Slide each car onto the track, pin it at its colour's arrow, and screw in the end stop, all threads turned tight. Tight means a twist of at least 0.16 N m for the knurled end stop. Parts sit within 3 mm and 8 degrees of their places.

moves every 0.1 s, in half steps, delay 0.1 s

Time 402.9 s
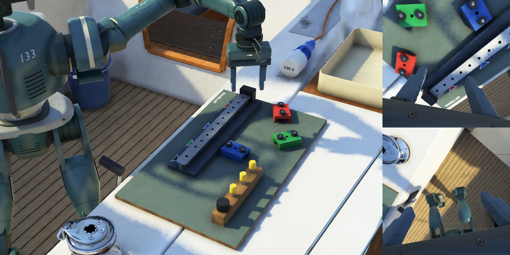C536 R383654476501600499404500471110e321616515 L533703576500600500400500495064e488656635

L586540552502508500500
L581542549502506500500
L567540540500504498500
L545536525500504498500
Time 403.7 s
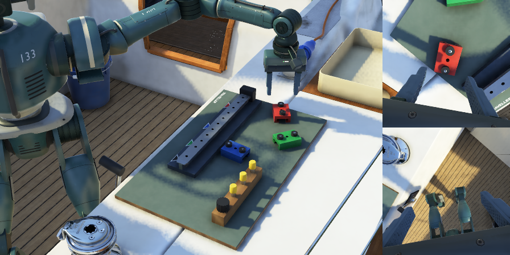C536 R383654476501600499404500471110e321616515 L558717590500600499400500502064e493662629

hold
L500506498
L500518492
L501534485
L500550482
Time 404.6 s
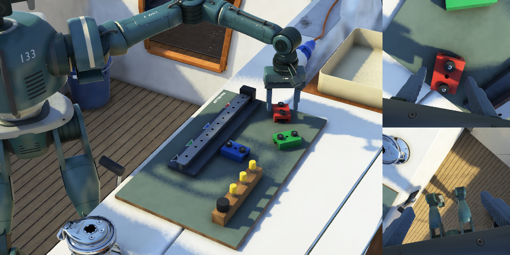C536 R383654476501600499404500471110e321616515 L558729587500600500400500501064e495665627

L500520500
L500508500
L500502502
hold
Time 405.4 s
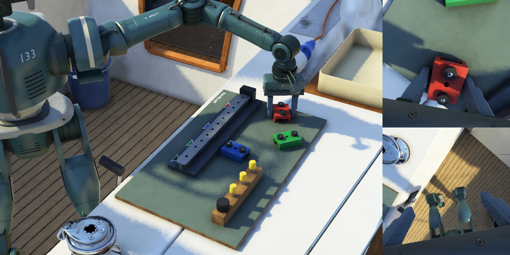C536 R383654476501600499404500471110e321616515 L558734587500600499400500501051e495666627

hold
hold
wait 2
L495484495500502500500
L484468485
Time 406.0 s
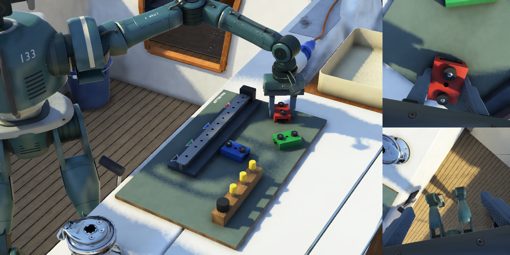C536 R383654476501600499404500471110e321616515 L558734587500600499400500501046e495666627

L461468464500508500500
L435476441500514500500
L422482428500516500500
L417484425498516500500
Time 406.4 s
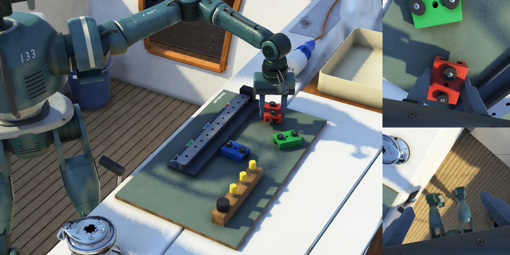C536 R383654476500600499404500471110e321616515 L548728578501600500400501509046e494663629

L417486425499516502500
L415486425499516502500
L414486423500518502500
L414486423500518500500
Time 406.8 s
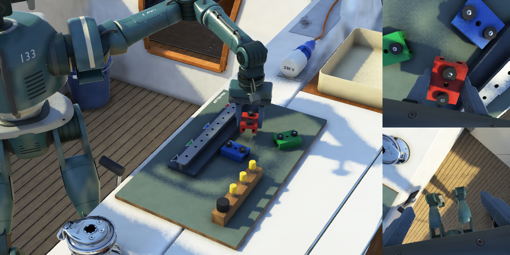C536 R383654476500600499404500471110e321616515 L530725562500600500402500520046e494663629

L416484423500516500500
L417484425498516500500
L414486423499516502500
L415486425500516502500
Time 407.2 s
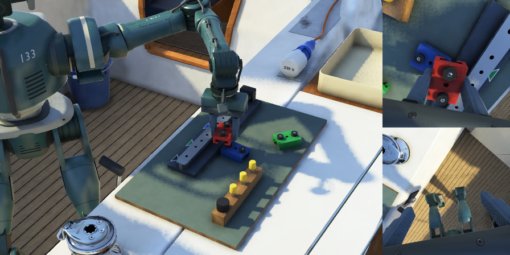C536 R383654476500600499404500471110e321616515 L512722546501600499405501533046e498668622

L414486423500518500500
L414486423498518500500
L414486423499516502500
L417490427500516502500e503558390
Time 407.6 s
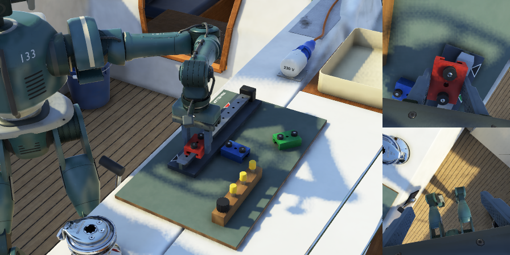C536 R383654476500600499404500471110e321616515 L494719531500600499410501544046e504682605

L428510437500514500500e498532414
L444530452500512500500e494522440
L469540474e496516474
L489540490e497512497
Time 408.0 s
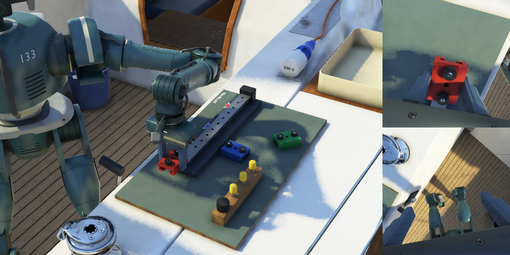C536 R383654476501600499404500471110e321616515 L480722518500600500415500553046e504691587

L500526500e499504506
hold
hold
hold
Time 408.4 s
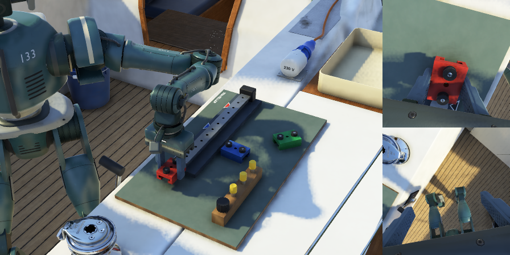C536 R383654476501600499404500471110e321616515 L480726518500600500415500553046e503692587

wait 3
L500498502
hold
hold
L500500500
hold
L503504503
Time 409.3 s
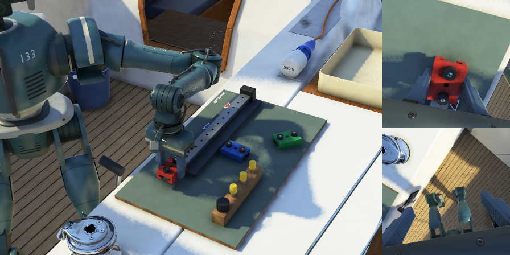C536 R383654476501600499404500471110e321616515 L480726518500600500415500552046e503692587

L504510509
L508508515
L508504517
L510500518
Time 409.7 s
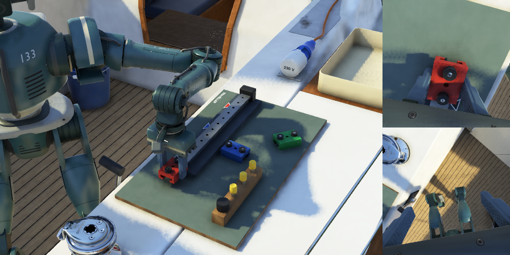C536 R383654476501600499404500471110e321616515 L481728520500600500415500552046e504691589

L510500516
L509498510
hold
hold
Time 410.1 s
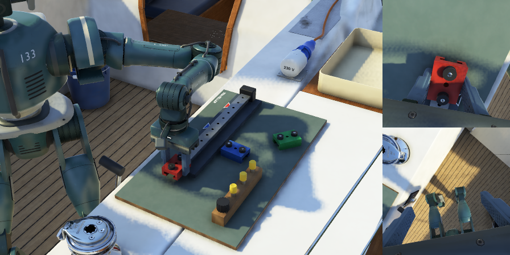C536 R383654476501600499404500471110e321616515 L483728523500600500415500552046e504689593

hold
L510500516
L520500534
L534498556500500498500
L543498568
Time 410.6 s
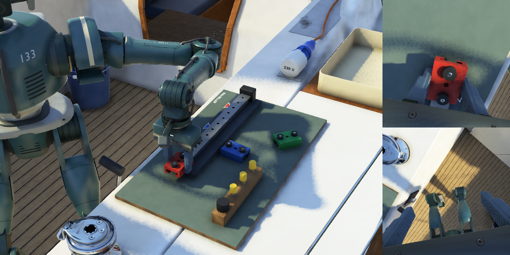C536 R383654476501600499404500471110e321616515 L485728527500600500415500553046e504687598

L548498573
L548498575
L546498575
L549498577e462436575
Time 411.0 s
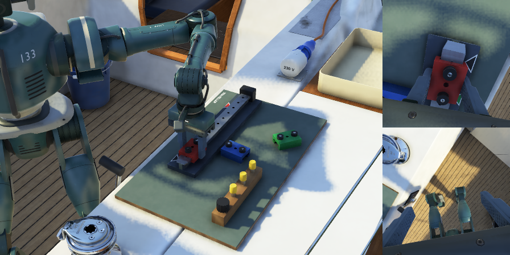C536 R383654476501600500404500471110e321616515 L494728541500600499415501552046e501673616

L548498575e460450567
L548498575
L548498575
L548498575
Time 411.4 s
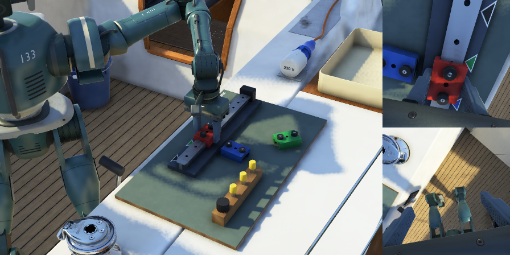C536 R383654476501600500404500471110e321616515 L504728557500600499415500552046e492661631

L548498575
L548498575502502500500
L548498575
L548498575
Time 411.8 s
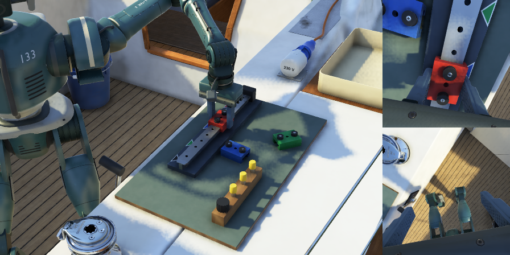C536 R383654476501600499404500471110e321616515 L514728573500600499415500552046e484655640

L546498574
L545498570
L535498555
L525498537
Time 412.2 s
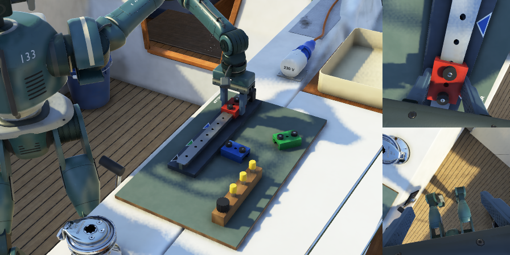C536 R383654476501600499404500471110e321616515 L523728588500600499415500553046e478653645

L512498518
hold
hold
hold
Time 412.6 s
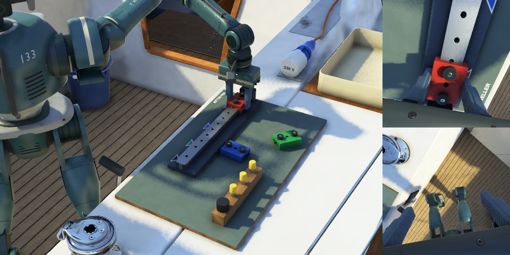C536 R383654476501600499404500471110e321616515 L527728593500600499415500553046e477653646

L500498500500500500514
hold
hold
L500500498
L500490498
